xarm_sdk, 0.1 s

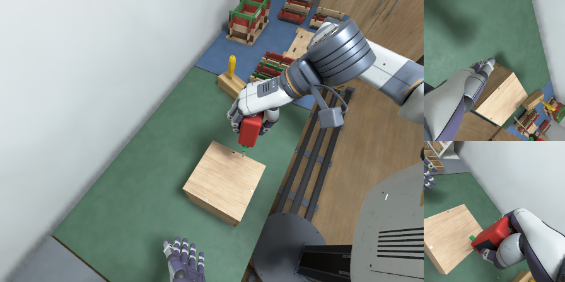R 430 -81 368, 1 2 -100, 91 41 2, 35, tips 22 23 124, 21 75 126, 4 71 125, -12 65 122, -27 68 109. L 438 169 283, 19 -97 -15, -36 -21 91, 30, tips 55 -104 75, 27 -144 97, 4 -154 102, -18 -145 97, -40 -123 85. Base. Camera 376 175 773, 26 -40 -88, -87 -49 -3
right.set_servo_cartesian([429.7, -81.5, 367.7, 179.1, -0.9, 114.0])
right.set_gripper_position(308)
right.move_thumb(22.0, 23.1, 123.9)
right.move_index(20.6, 74.6, 125.8)
right.move_middle(4.2, 71.2, 125.3)
right.move_ring(-12.3, 65.2, 121.8)
right.move_little(-27.5, 68.0, 108.9)
left.set_servo_cartesian([438.2, 169.3, 283.1, 99.5, -22.7, 7.2])
left.set_gripper_position(266)
left.move_thumb(55.5, -103.6, 74.8)
left.move_index(27.1, -143.6, 96.6)
left.move_middle(4.2, -153.7, 102.1)
left.move_ring(-17.9, -144.8, 97.4)
left.move_little(-39.7, -122.7, 85.0)
base.move(0.0, 0.0, 0.0)

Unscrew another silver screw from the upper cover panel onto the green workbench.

right.set_servo_cartesian([390.7, -34.8, 368.1, 179.3, -1.0, 114.1])
right.set_gripper_position(177)
right.move_thumb(22.5, 62.1, 107.9)
right.move_index(20.5, 48.0, 118.4)
right.move_middle(3.9, 58.5, 120.4)
right.move_little(-27.4, 67.9, 108.9)
left.set_servo_cartesian([437.9, 169.6, 283.3, 99.5, -22.7, 7.2])
left.set_gripper_position(269)
left.move_thumb(56.1, -103.7, 74.6)
left.move_index(27.0, -143.7, 97.0)
left.move_middle(4.2, -152.8, 101.8)
left.move_ring(-18.0, -145.1, 97.6)
left.move_little(-39.5, -123.5, 84.4)
base.move(0.0, -0.1, 0.0)
